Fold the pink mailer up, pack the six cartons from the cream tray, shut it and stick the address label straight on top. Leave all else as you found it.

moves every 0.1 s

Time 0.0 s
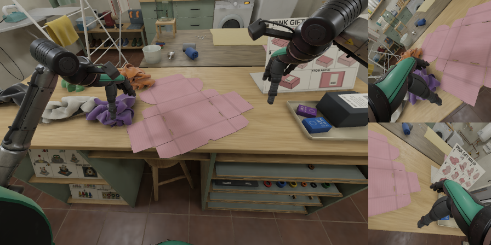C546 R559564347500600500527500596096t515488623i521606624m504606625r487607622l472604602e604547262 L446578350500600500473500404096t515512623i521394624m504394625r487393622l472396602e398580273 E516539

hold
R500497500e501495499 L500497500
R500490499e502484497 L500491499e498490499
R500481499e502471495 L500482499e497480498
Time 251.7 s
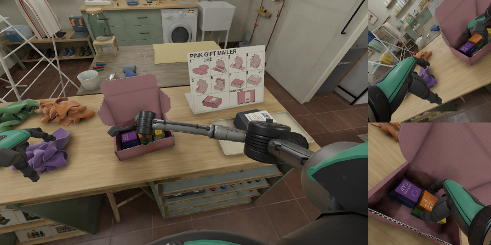C547 R458630358496599510466489594061t515509624i523585625m507585625r490540566l478539560e551578309 L401594306498599514518514403096t515508624i524397625m506398626r490460566l478461560e375535198 E481546

R502459499500498500500 L526506517500496496500t500485501i500514501
R506448495500494500500 L533509522500495496500t500488500i500511500m500511500
R511448491499491499500 L533511523500496496500t500488500i500511500m500512500
R516450487499491499500 L533512523500497497500t500487500i500511500m500512500
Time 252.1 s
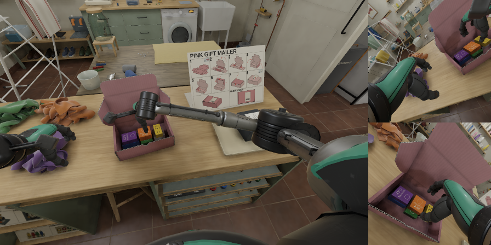C547 R461610356496599510459490591061t515509624i523585625m507585625r490540566l478539560e556572312 L414598315503599513524512404063t515492624i524413626m506413625r490460566l478461560e374546210 E481546

R518450486499491499500e524481508 L532513522500497497500t500487500i500511500m500512500
R518450487500492500500e523479507 L532515521501497498500t500489500i500511500m500512500
R518449490500492500500 L531516521501497498500t500491500i500512500m500512500
R517448492499492500500 L532518520500497498500t500498500i500503500m500502500
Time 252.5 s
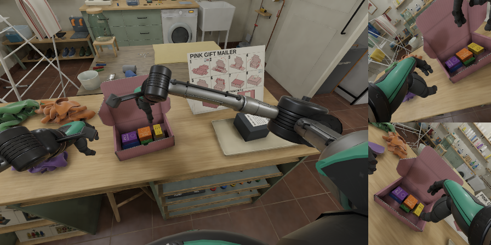C547 R467591351495599510449489585061t515509624i523585625m507585625r490540566l478539560e565565315 L427605324505599514528512405035t515478625i524428626m506428625r490460566l478461560e378559224 E481546

R517448495499492499500 L531519520500497498500t501485496i499508498m500507498r500500498l501499498
R514447499499491499500 L531520518501498498500t500498500i500503500m500503500r499500500l501499500
R510449504499490499500 L531521517501498497500t500493499i500506499m500505499r500500499l501500500e518521525
R501457514499488500500 L530524515500498497500t501482494i499511497m500510497r500500498l500500498
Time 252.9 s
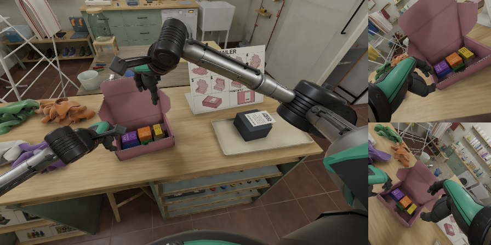C547 R472571351494600508439490578061t515509624i523585625m507585625r490540566l478539560e569557317 L439613331508599514532511406024t515471623i523433625m506432624r490460565l479461559e385569235 E481546

R493468522499487500500 L527523513500497498500t500499500i500501500m500501500r500500501l500500501
R492482518500491500500 L518516508t499508502i501496501m500497502l500500501
R496493508 Lt499514504
R499499500 L500500500501500500500
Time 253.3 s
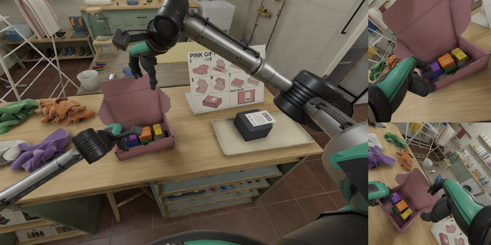C547 R470564357494600507431491572061t515509624i523585625m507585625r490540566l478539560e567553319 L445618334509599514534510407027t515474624i524432625m506431625r490460566l479461560e391574240 E481546

R500499499500500500500
L500499499
hold
R499500508t500505500i500495500m500495500 L500503500
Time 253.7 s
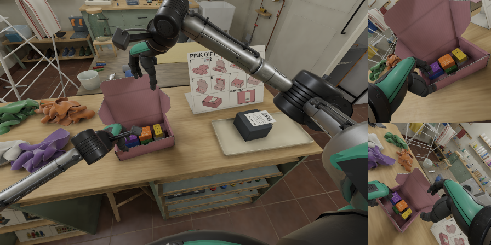C547 R470564357494600507431491572061t515509624i523585625m507585625r490540566l478539560e566553319 L445618334509598515534511407029t515475624i524432625m506431626r490460566l479461560e391574240 E481546

R497500522e494494503 L500508500
R495501533t500505500i500495500m500495500 L501513499
R494503537t499500500i501500500m500499500 L501514500
R495508536t500510499i500495500m499495499r500500499l500500499 L501514500
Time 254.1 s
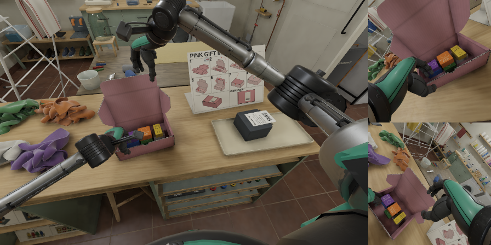C547 R468565369494600506431492572051t515513624i524580625m507580625r490540566l478539560e563550321 L445623334509598515534511407029t515475624i524432625m506431626r490460566l479461560e392576240 E481546

R496513534t500501500i500498500m500498500r500501500l501500500 L500513500
R497521529t500508499i500495499m500495499 L501513499
R497528520t500498500i500501500m500501500r500500501 L501513500
R498527511t500498500i500501500 L501511500
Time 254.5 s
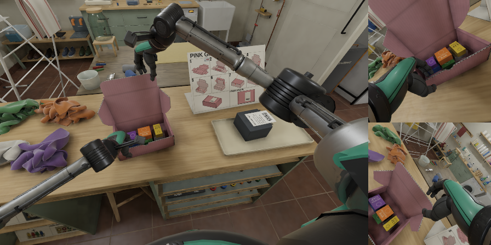C547 R467574380494600506431492572043t515519624i524577625m506576625r490540566l479539560e558552321 L446629334509598515534511407029t515475624i524432625m506431626r490460566l479461560e393578239 E481546

R499516504 L501506500
R500504501
hold
hold
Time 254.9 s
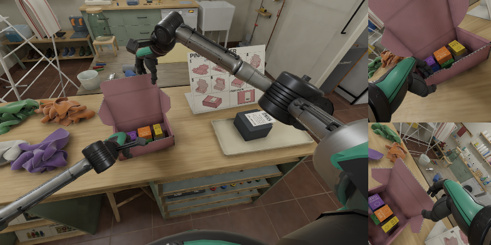C547 R467576380494600507431491572046t515516624i524578625m506578625r490540566l479539560e558554320 L446629334509598515534511407029t515475624i524432625m506431626r490460566l479461560e393578239 E481546

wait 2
Lt500494500i500504500m500505500
hold
Li500504500m500506500
Lt500495500i500504500m500506500
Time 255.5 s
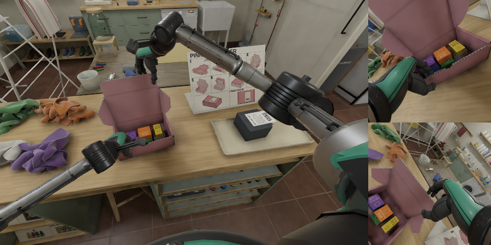C547 R467576380494600507431491572046t515516624i524578625m506578625r490540566l479539560e558554320 L446629334509598515534511407019t515470624i524435625m506436626r490460566l479461560e393578239 E481546

Lt500496500i500504500m500505500
Lt500496500i500504500m500506500
Lt500495500i500504500m500506500
Lt500495500i500504500m500506500
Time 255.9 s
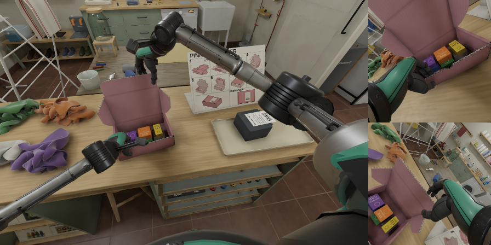C547 R467576380494600507431491572046t515516624i524578625m506578625r490540566l479539560e558554320 L446629334509598515534511407008t515465625i524440625m506443626r490460566l479461560e393578239 E481546

Lt500495500i500504500m500506499
Lt500495500i500505500
Lt500500499i500505500m500501499
Lt500500499i500505500
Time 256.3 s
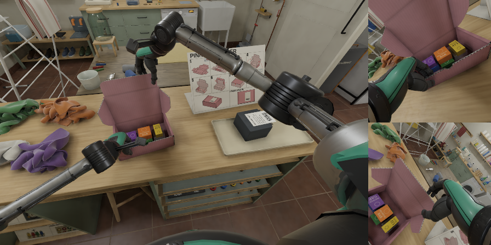C547 R467576380494600507431491572046t515516624i524578625m506578625r490540566l479539560e558554320 L446629334509598515534511407001t515462625i524445625m506446626r490460566l479461560e393578239 E481546

Lt501491497i499503499m500504498
Lt502475491i497509496m499511495r500500497l500500498
Lt505463481i496515492m499517490l501500497
Lt506460478i496518491m499519488r500500497
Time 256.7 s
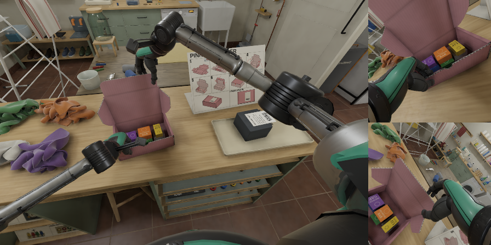C547 R467576380494600507431491572046t515516624i524578625m506578625r490540566l479539560e558554320 L446629334509598515534511407000t515459624i524447625m505447625r490460564l479461558e393578239 E481546

Lr500500497l501499497
Lt505463479r500500497
Li499519491m499520488r500500497l500500498
Lr500500497l500500498
